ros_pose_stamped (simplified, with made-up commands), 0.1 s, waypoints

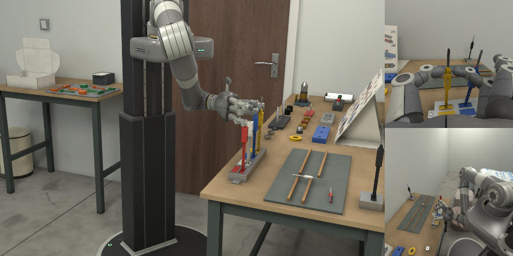R 437 165 176, 90 43 -1, 43 -90 0, 16, tips 0 -21 157, 30 106 170, 0 18 160, -30 107 171. Base. Camera 1550 -913 556, -79 55 -28, 57 82 2
pose: {position: {x: 0.4369, y: 0.1653, z: 0.1757}, orientation: {x: -0.693, y: -0.157, z: -0.686, w: 0.157}}
gripper: {position: 0.0163}
thumb: {thumb_x: 0.0000, thumb_y: -0.0214, thumb_z: 0.1575}
index: {index_x: 0.0303, index_y: 0.1063, index_z: 0.1702}
middle: {middle_x: 0.0000, middle_y: 0.0181, middle_z: 0.1600}
ring: {ring_x: -0.0303, ring_y: 0.1067, ring_z: 0.1706}
base: {forward: 0.0000, left: 0.0000, turn_left: 0.000}

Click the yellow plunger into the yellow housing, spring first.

pose: {position: {x: 0.4369, y: 0.1655, z: 0.1758}, orientation: {x: -0.693, y: -0.157, z: -0.685, w: 0.157}}
gripper: {position: 0.0174}
thumb: {thumb_x: 0.0000, thumb_y: -0.0217, thumb_z: 0.1571}
index: {index_x: 0.0303, index_y: 0.1223, index_z: 0.1592}
middle: {middle_x: 0.0000, middle_y: 0.0194, middle_z: 0.1601}
ring: {ring_x: -0.0303, ring_y: 0.1227, ring_z: 0.1586}
base: {forward: 0.0012, left: 0.0000, turn_left: 0.000}
